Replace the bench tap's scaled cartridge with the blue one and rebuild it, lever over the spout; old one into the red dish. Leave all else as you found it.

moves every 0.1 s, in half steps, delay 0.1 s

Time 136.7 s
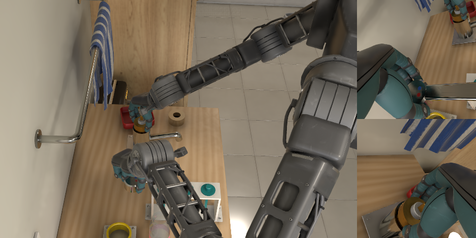C543 R482762522500600500454500589044t516518624i524576625m506576626r490543556e572699540 L480739442500600500563500422036t516480624i524429625m506430625r490457556e538684343

R502500500500604500500e432472411
R502498500500594500500t501516497i498492499m500492498e427448435
R502498500502560500500t500505500i499498500m500498500
R502498500502526500500t500499500i500501500m500501500e474476488
R502498501500510500500t500497500i501503500m500503500
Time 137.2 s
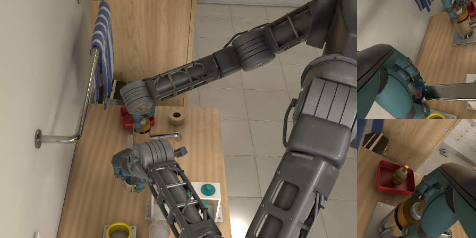C543 R482762522500600501526499596045t516516624i524577626m507577626r490543556e558691525 L480739442500600500563500422036t516480624i524429625m506430625r490457556e538684343

R500500502500496500500t500496500i500504500m500504500
R500500500498456500500m500504500
R500500500500418500500r500500501
R502502501500398498500t499499500r500499505
R500502498500394498500t499500500r500497506e549500603
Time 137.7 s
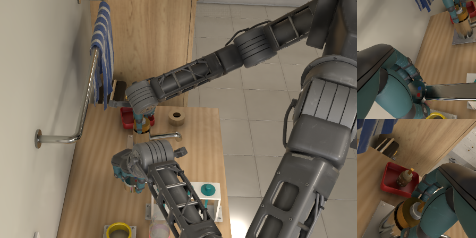C543 R482762522500600501491499600054t516512625i524581626m507581626r490543556e566695539 L481739442500600500563500422036t516480624i524429625m506430625r490457556e538684343

R502502500500396500500r500498507
R502500501498396500500r500499505
R500500500498396499500r500500504e540470589
R498498500498396500500m500499499
R498498500498396500500
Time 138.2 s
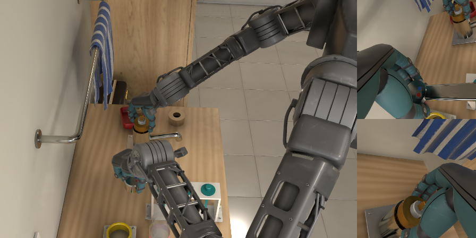C543 R482762522501600501414500551054t516512625i524581626m507581626r490540565e576689562 L481739442500600500563500422036t516480624i524429625m506430625r490457556e538684343

R500500502498398500500e510446559
R499498502498406500500
R499498502498416499500
R498498500498428499500
R495498503498440500500
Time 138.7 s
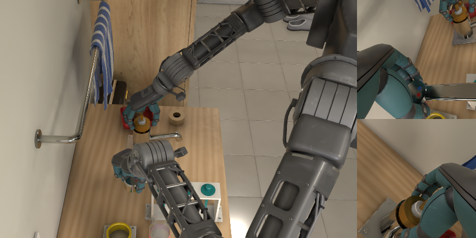C543 R483762522501600501405501470054t516512625i524581626m506582625r490540566e574675573 L481739442500600500563500422036t516480624i524429625m506430625r490457556e538684343

R497498503498448500500
R497498503500452500500
R496498501500452500500
R500500500500446500500
R501500498500440500500e501546471
